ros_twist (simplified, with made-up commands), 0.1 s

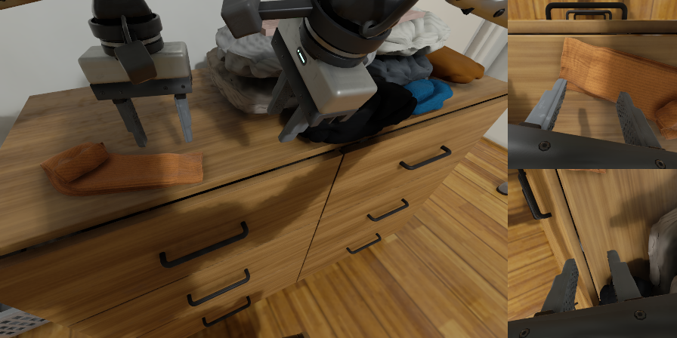R 375 -98 355, 40 18 -90, 89 17 43, 35. L 420 72 319, 0 0 -100, -1 100 0, 58. Base. Camera 120 -14 524, 70 -12 -70, -17 -98 0

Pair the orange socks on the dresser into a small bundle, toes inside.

right_twist: {linear: {x: 0.000, y: 0.000, z: 0.000}, angular: {x: 0.00, y: 0.00, z: 0.00}}
right_gripper: {position: 0.035}
left_twist: {linear: {x: -0.007, y: 0.021, z: -0.060}, angular: {x: 0.01, y: 0.00, z: -0.17}}
left_gripper: {position: 0.058}
cmd_vel: {linear: {x: 0.000, y: 0.000}, angular: {z: 0.00}}
